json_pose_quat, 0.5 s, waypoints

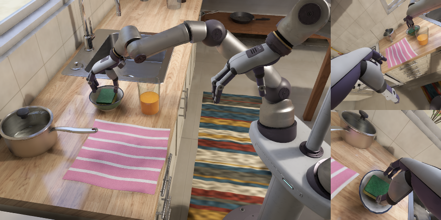R 675 -456 87, 0 0 -100, 88 -47 0, 68, tips 16 9 137, 26 94 138, 6 94 138, -16 94 133. L 392 23 314, 0 0 -100, -93 36 0, 106, tips 17 12 136, 28 -115 137, 6 -116 138, -18 -116 134. Camera 815 556 781, -29 -72 -63, -93 37 0
{"right": {"position": [0.675, -0.456, 0.087], "rotation": [0.001, -0.858, -0.513, -0.002], "gripper": 0.068, "thumb": [0.016, 0.009, 0.137], "index": [0.026, 0.094, 0.138], "middle": [0.006, 0.094, 0.138], "ring": [-0.016, 0.094, 0.133]}, "left": {"position": [0.392, 0.023, 0.314], "rotation": [0.000, 0.564, -0.825, 0.000], "gripper": 0.106, "thumb": [0.017, 0.012, 0.136], "index": [0.028, -0.115, 0.137], "middle": [0.006, -0.116, 0.138], "ring": [-0.018, -0.116, 0.134]}}

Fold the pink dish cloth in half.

{"right": {"position": [0.674, -0.456, 0.102], "rotation": [0.001, -0.861, -0.509, -0.001], "gripper": 0.069, "thumb": [0.017, 0.009, 0.137], "middle": [0.005, 0.094, 0.138], "ring": [-0.016, 0.095, 0.133]}, "left": {"position": [0.392, 0.022, 0.314]}}
